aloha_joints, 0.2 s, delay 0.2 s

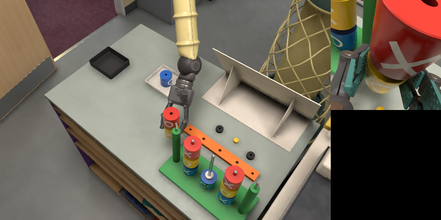R joints 107 39 27 94 -5 24 -48, 918 -337 126, 77 14 -62, 18 -98 0, 55. Torso joints 819. Camera 1402 -38 1045, -48 -32 -82, -52 85 -3
[1.869, 0.681, 0.475, 1.632, -0.089, 0.414, -0.841, 0.49, 0.819]

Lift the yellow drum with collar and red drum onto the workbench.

[1.655, 0.765, 0.654, 1.447, -0.341, 0.274, -0.799, 0.40, 0.819]
